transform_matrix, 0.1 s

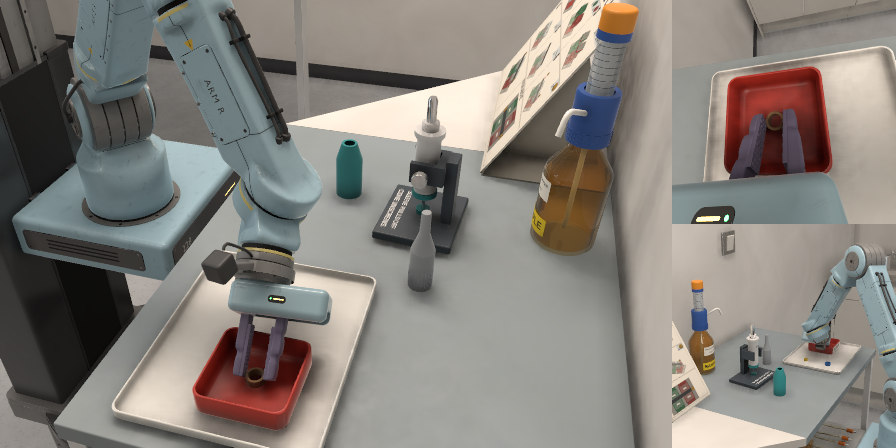R 448 -389 29, 8 -78 -62, -100 -10 0, 20. Camera 664 -800 544, -22 78 -59, 96 28 0
matrix: 0.060 -0.995 0.075 0.448 -0.618 -0.096 -0.780 -0.389 0.784 0.000 -0.621 0.029; gripper: 0.020

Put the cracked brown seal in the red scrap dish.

matrix: 0.060 -0.995 0.076 0.449 -0.618 -0.097 -0.780 -0.390 0.784 0.000 -0.621 0.022; gripper: 0.000
